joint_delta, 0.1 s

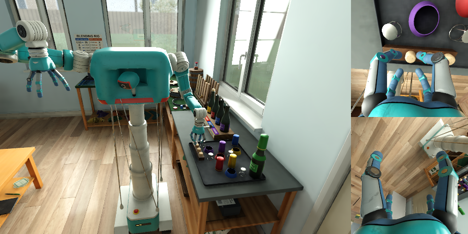R joints 82 81 -51 116 -68 105 148, 367 -317 548, 0 0 -100, 0 100 0, 126, tips 0 -73 123, 72 0 123, 0 72 123, -72 0 123. L joints -39 16 6 123 -160 86 43, 110 401 72, -1 0 -100, 65 76 -1, 44, tips 0 28 123, 29 0 123, 0 -29 123, -29 0 123. Torso joints 583. Base. Camera 1176 82 793, -89 14 -44, 14 99 2

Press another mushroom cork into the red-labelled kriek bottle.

R500500500500500500500500t500500500i500500500m500500500r500500500 L512494489459489470496496t500499500i499500500m500501500r502500500 B500500500
